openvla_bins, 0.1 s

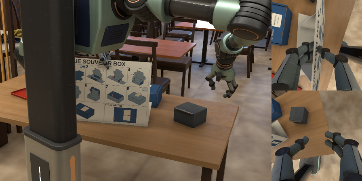R 331 -2 1393, 8 61 78, 82 40 -40, 40, tips 0 -29 145, 12 28 146, -12 28 146. L -134 -121 1664, 37 90 22, -12 28 -95, 0, tips 0 8 145, 12 -8 146, -12 -6 146. Base. Camera 715, 3 -94 -33

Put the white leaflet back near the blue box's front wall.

128 128 128 128 128 128 80 128 128 128 128 128 128 128 128 128 129 128 134 128 128 128 0 128 128 128 128 128 128 128 128 128 128 128 128
